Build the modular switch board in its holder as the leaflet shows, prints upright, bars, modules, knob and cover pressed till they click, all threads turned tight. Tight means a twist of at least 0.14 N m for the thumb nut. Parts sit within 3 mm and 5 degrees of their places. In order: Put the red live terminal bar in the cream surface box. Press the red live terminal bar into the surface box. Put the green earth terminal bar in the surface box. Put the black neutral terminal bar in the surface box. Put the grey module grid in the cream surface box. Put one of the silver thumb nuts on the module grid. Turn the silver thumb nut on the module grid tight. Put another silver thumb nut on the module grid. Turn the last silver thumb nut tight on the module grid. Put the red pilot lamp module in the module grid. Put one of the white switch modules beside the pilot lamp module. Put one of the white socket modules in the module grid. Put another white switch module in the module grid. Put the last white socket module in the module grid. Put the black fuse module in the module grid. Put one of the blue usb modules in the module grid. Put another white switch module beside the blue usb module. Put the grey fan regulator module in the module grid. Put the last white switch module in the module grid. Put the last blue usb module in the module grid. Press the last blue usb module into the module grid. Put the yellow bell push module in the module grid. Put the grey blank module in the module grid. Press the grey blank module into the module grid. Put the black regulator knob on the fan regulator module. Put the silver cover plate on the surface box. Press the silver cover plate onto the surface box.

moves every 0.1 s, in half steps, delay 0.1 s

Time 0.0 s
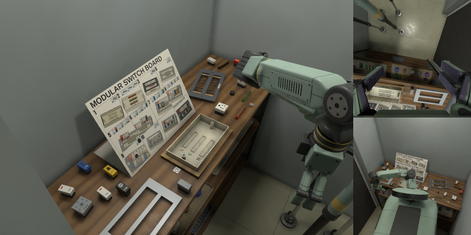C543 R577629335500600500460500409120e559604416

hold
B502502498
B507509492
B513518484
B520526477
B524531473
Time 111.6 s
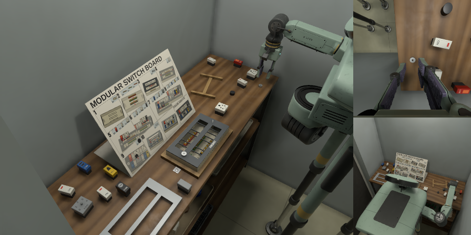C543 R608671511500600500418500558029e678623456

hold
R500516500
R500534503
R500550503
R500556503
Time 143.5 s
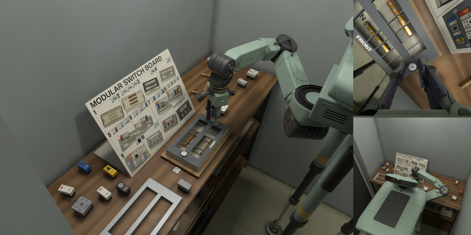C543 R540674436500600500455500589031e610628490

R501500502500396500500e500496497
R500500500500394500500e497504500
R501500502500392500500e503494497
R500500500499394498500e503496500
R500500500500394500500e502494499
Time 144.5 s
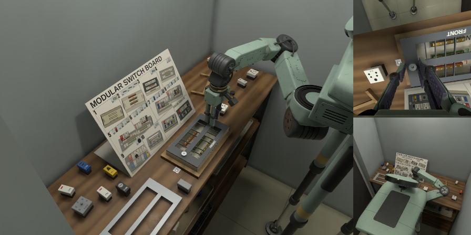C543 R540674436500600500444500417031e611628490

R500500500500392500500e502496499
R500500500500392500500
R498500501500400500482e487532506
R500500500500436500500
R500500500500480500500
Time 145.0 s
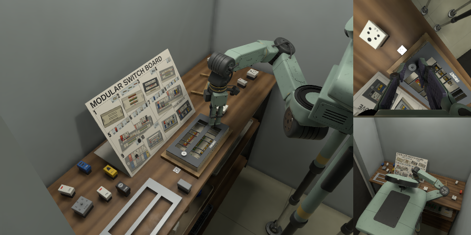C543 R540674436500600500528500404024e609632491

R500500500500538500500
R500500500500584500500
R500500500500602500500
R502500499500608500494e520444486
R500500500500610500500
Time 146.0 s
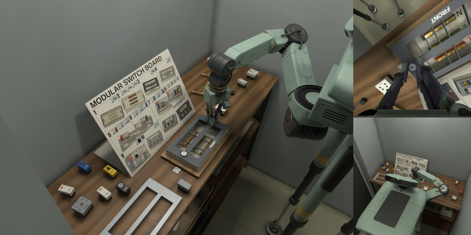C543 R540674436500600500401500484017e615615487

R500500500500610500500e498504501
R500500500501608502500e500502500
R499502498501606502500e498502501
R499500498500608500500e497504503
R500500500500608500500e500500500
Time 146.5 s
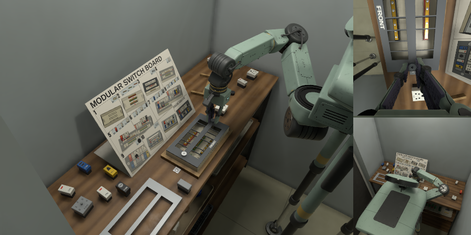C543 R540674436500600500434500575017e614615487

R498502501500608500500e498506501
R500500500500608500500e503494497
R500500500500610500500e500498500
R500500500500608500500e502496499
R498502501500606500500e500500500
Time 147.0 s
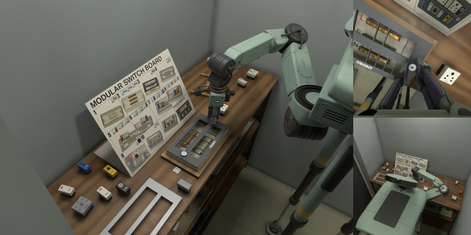C543 R540674436500600500519500598017e615615487

R498500501500608500500e497508503
R500500500500608500500e500500500
R500502500500608500500e498504501
R500500500502608499500e500492497
R500500500500608500500e499498498
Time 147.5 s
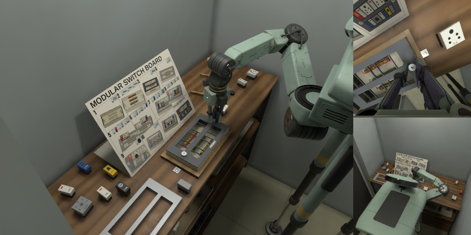C543 R540674436500600500593500536017e615615487

R500500500500608500500e505488496
R500502500500610500500
R500502500500600500500e508468485
R500500500500564500500
R500500500500522500500
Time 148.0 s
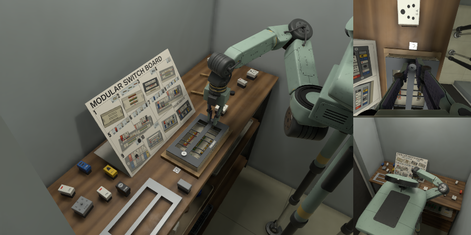C543 R540674436500600500583500445017e616609484

hold
hold
R500500500500496500514
R500500500500486500500
R500500500500452500500e492532515
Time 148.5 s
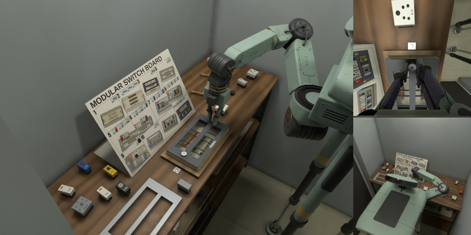C543 R540674436500600500583500444020e616609484

R500500500500418500500
R500502500500400500500
R500502500500398500500
R499500498500396500500e480556517
R499500498500398500500
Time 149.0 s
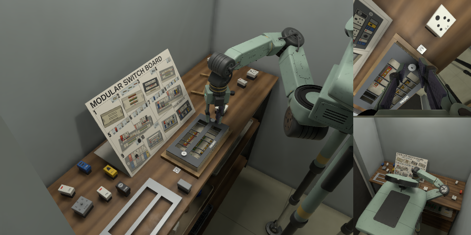C543 R540674436500600500598500520031e613620488

R500500500500398500500
R500500500502398499500e495508504
R502500499502396499500e497496500
R502500499500398500500e502496499
R500500500500396500500e501502502
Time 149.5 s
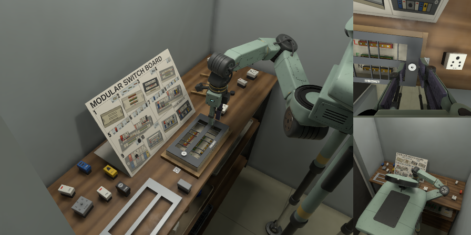C543 R540674436500600500531500595031e610627490

R500500500500396500500e502496499
R500500500500396500500e500502500
R501500502500396500500e504496499
R500500500500398500500e500500500
R502500499500396500500e502496499
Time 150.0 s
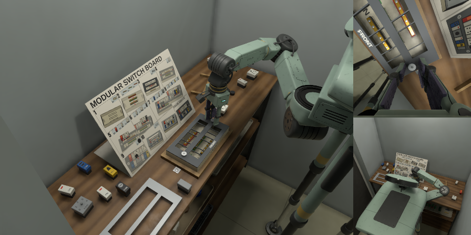C543 R540674436500600500447500585031e610627490

R500500500500394500500e498506501
R501500502500398500500e502498499
R501502502499396498500e500500500
R501500502500398500500e502498499
R500500500500398500500e496508501
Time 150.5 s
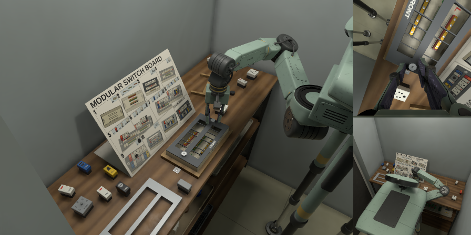C543 R540674436500600500400500504031e611627490

R500500500500396500500e500500500
R498500501500398500500e496508501
R498500501500404500469e502494499
R500500500500436500500e505484496
R500500500500480500500
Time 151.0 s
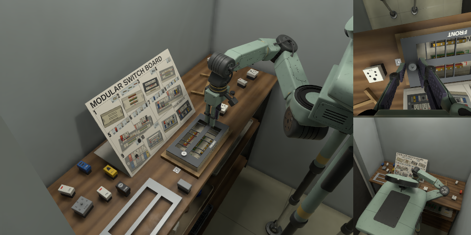C543 R540674436500600500435500424029e610628490

R500500500500534500500
R500500500500578500500
R502500499500598500500
R502500499500602500500
R500500500500602500500
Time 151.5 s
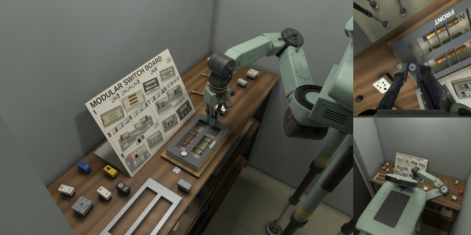C543 R540674436500600500406500466017e613620488

R500500500500602500500e508476491
R500500500500600500500e501504502
R499500498500600500500e500504503
R499500498500600500500e498500501
R500500500501602502500e502496499
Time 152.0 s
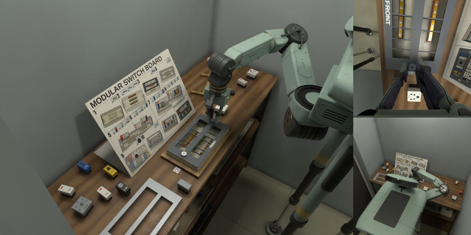C543 R540674436501600500418501557016e615615487

R500500500501602502500e500508503
R500500500500600500500e502498499
R497500500500602500500e496502501
R498500501500602500500e500500500
R500500500500602500500e498504501
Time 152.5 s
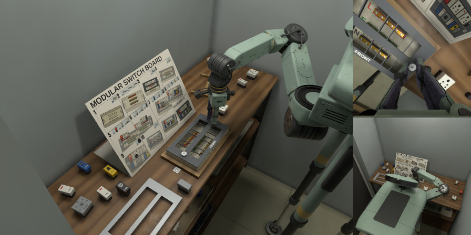C543 R540674436500600500499500600016e614615487

R500500500500598500500e502496499
R500500500500590500500e498504501
R500500500500580500500
R498500501500558500500e502490496
R500500500500542500500e498504501
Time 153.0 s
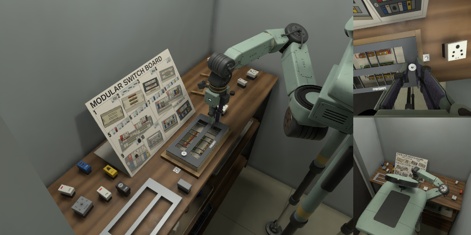C543 R540674436500600500576500565016e615614486

R500500500500522500500
hold
hold
R500500500500534500500e500500500
R500500500500562500500e498506501
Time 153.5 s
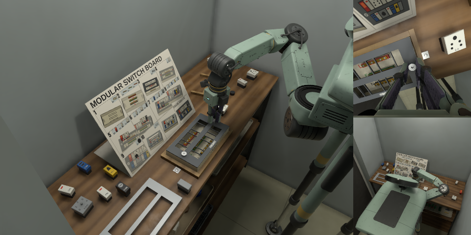C543 R540674436500600500587500550016e614615487

R500500500500556500500
R500500500500532500500
R500500500500514500500
hold
hold
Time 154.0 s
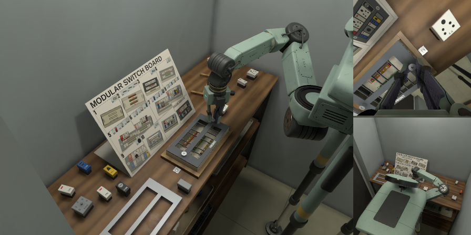C543 R539674436500600500597500523016e615614486

R500500500500532500500e495516507
R500500500500562500500e497512505
R500500500500554500500
R500500500500532500500
R500500500500516500500
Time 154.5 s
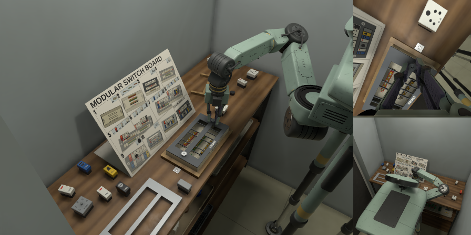C543 R539674436500600500599500487016e615614486

hold
hold
R500500500500532500500e503488495
R500500500500562500500
R501500502500554500500
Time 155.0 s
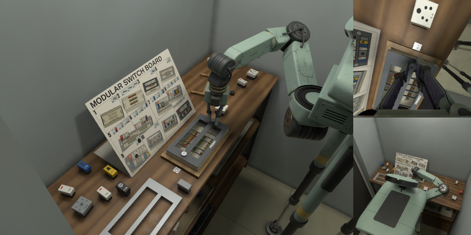C543 R539674436500600500592500462016e616610485

R501500502500532500500
R500500500500514500500
R500500500500504500500
hold
hold
R500500500500496500514
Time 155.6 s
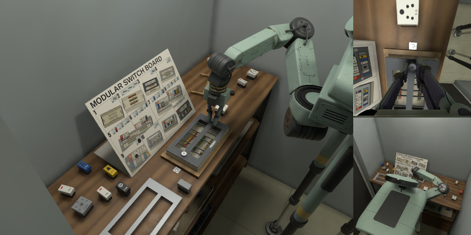C543 R540674436500600500586500449016e617608483

R500500500500488500500
R499500498500454500500
R499500498500418500500e484548521
R500500500500400500500
R500500500500398500500
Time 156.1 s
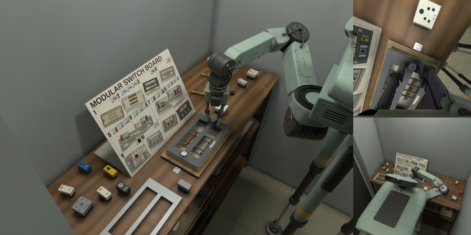C543 R540674436500600500600500498031e614616487

R500500500500396500500
R499500498500398500500e479552515
R499502498500396500500
R500502500500404500469e494514502
R500500500500438500500e502488496
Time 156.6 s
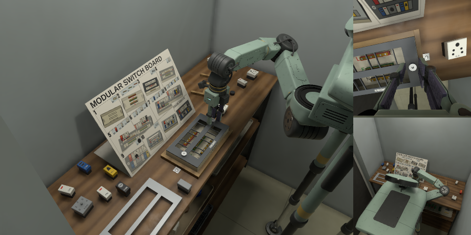C543 R539674436500600500560500580031e611627490

R502498499500480500500
R500500500500534500500
R500502500500570500500
R500500500500564500500
R500500500500540500500
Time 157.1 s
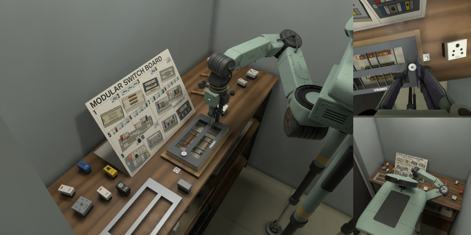C543 R540674436500600500575500566017e612622489

hold
R500500500500504500500
hold
hold
R500500500500534500500
R500500500500562500500
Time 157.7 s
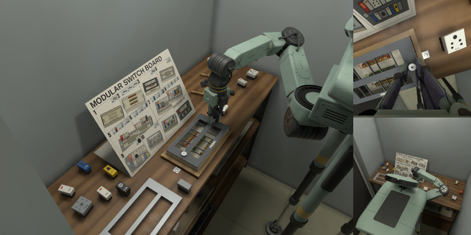C543 R539674436500600500584500554016e614617488

R500500500500554500500
R500500500500532500500
R498500501500514500500
hold
R500500500
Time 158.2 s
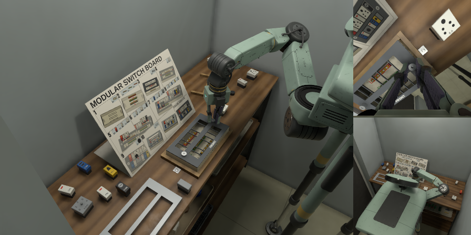C543 R539674436500600500598500522016e615613486

hold
R500500500500506500500e498504501
R501500502500534500500e497516505
R501500502500558500500e498512504
R500500500500552500500
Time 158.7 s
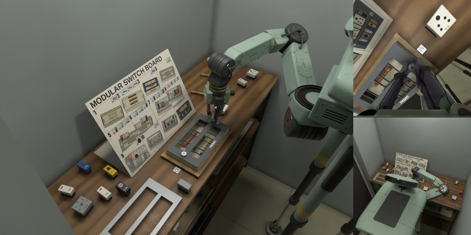C543 R540674436500600500600500505016e615614486

R500500500500532500500
R500500500500514500500
hold
hold
R500500500500534500500
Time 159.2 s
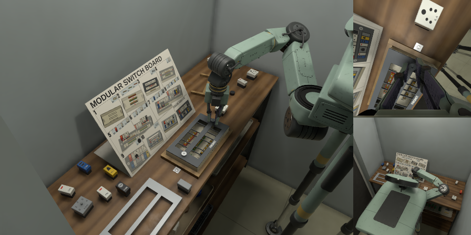C543 R540674436500600500599500484016e615613486

R500500500500562500500e502486493
R500500500500554500500e495512504
R500500500500532500500
R500500500500514500500
hold
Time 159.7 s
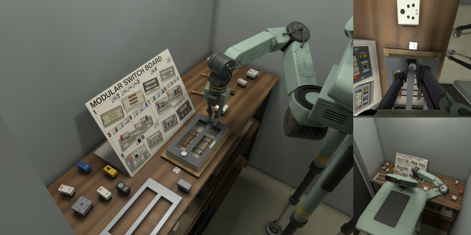C543 R540674436500600500585500448016e615612485

hold
R500500500500496500514
R500500500500488500500
R500500500500452500500e489530512
R500500500500414500500
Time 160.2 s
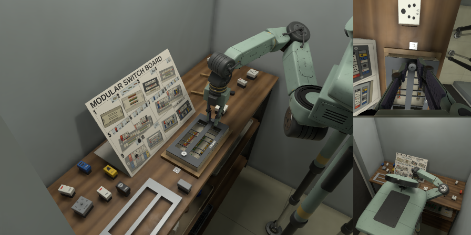C543 R540674436500600500592500462031e615615487

R500502500500398500500
R500500500500396500500
R499500498500394500500e476552512
R499500498502394499500e487528509
R500500500500394500500e494512502
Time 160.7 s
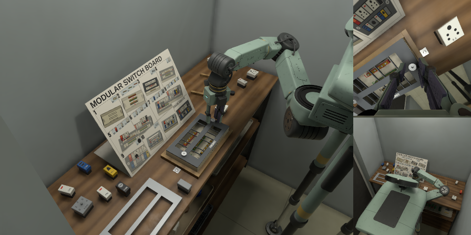C543 R539674436500600500583500555031e610627490

R500500500500402500469e498504501
R500500500500436500500
R500500500500480500500
R500500500500534500500
R500500500500572500500
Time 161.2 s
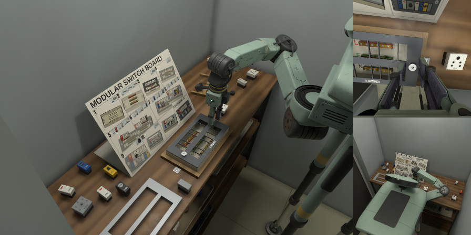C543 R539674436500600500557500582031e610626490

R500500500500564500500
R500500500500536500500
R500500500500516500500
hold
hold
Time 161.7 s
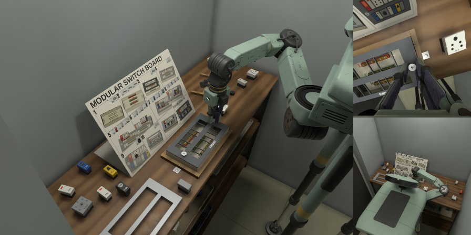C543 R539674436500600500581500559017e612621489

R500500500500532500500
R500500500500562500500
R500500500500554500500
R500500500500532500500
R500500500500516500500
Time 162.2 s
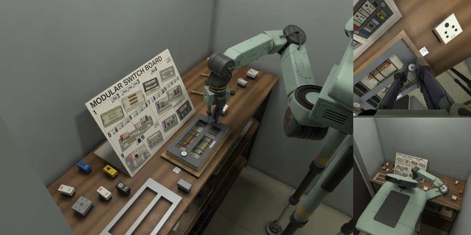C543 R539674436500600500596500529016e614616487

hold
hold
R500500500500532500500e505490496
R500500500500562500500e503504503
R500500500500554500500e498510504
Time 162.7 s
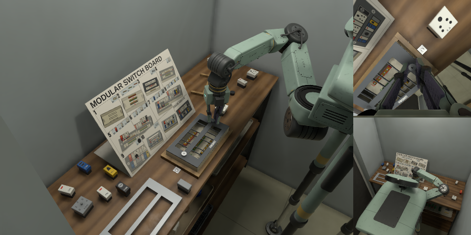C543 R539674436500600500600500508016e614614486

R500500500500532500500
R500500500500514500500
hold
hold
R500500500500534500500
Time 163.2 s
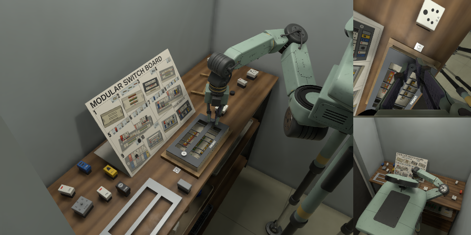C543 R539674436500600500599500487016e614615487

R500500500500562500500e508470488
R500500500500554500500
R500500500500532500500
R500500500500514500500
R500500500500504500500
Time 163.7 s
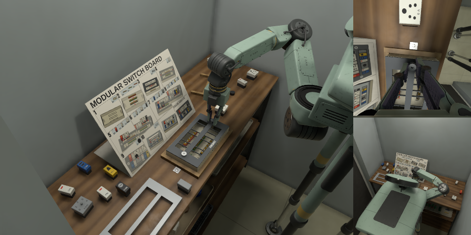C543 R539674436500600500587500451016e616610484

hold
hold
R500500500500496500514
R500500500500488500500
R500500500500454500500
R500500500500418500500e487546519
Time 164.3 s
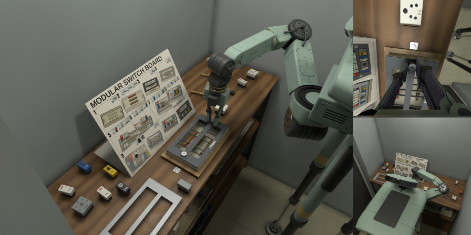C543 R539674436500600500594500465027e615611485

R500500500500402500500
R499500498500396500500
R500500497500398500500
R500502500500398500500e480552514
R500502500500400500500
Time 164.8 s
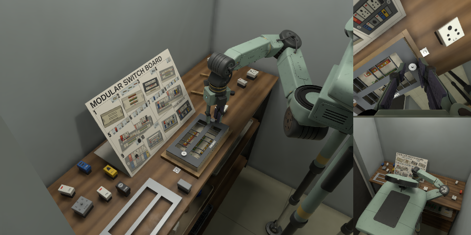C543 R539674436500600500584500555031e611625490

R500500500500404500469e494510502
R502500499502436499500
R502500499502478499500
R500500500500532500500
R500500503500572500500
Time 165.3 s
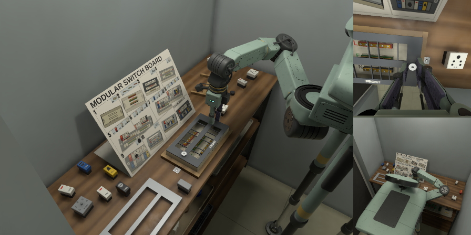C543 R539674436501600500558500581017e610625490

R500500500500566500500
R500500500500538500500
R500500500500516500500
hold
hold
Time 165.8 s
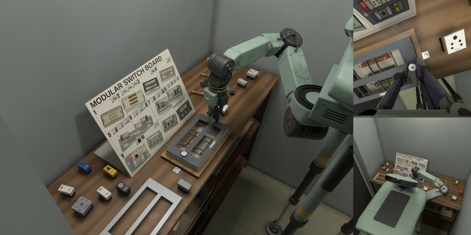C543 R539674436501600500582499557016e612620489

R500500500500532500500
R500500500500562500500
R500500500501554502500
R500500500501532502500
R500500500500514500500
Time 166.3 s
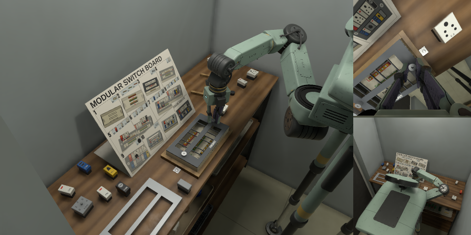C543 R539674436500600501597500524016e614615487

hold
hold
R500500500500534500500e503500500
R500500500500562500500e500508503
R500500500500554500500
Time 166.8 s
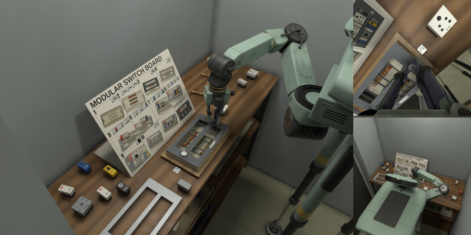C543 R539674436500600500600500500016e614615487

R500500500500534500500
R500500500500514500500
hold
hold
R500500500500534500500e505490496
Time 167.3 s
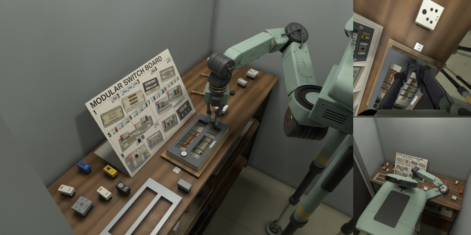C543 R539674436500600500599500485016e614614486

R500500500500562500500
R500500500500554500500
R500500500500532500500
R500500500500516500500
hold
